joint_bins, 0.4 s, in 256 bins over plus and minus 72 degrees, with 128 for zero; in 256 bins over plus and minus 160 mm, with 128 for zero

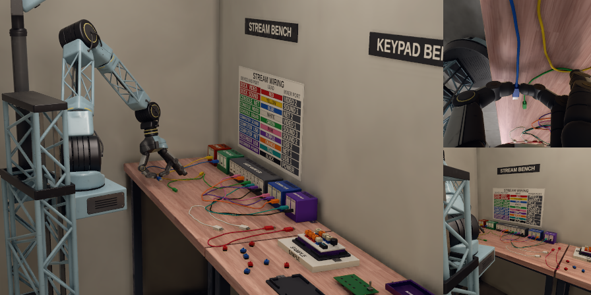R joints -69 37 -40 115 15 43 35, 535 283 34, 2 -26 -97, 97 -21 8, 7, tips 0 -17 158, 30 109 169, 0 13 160, -30 108 170. Torso joints 469. Base. Camera -899 -2158 818, 57 79 -23, 81 -58 1

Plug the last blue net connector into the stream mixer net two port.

131 114 127 129 112 130 108 0 128 128 128 128 124 130 128 128 128 128 121 131 128 128 128 128
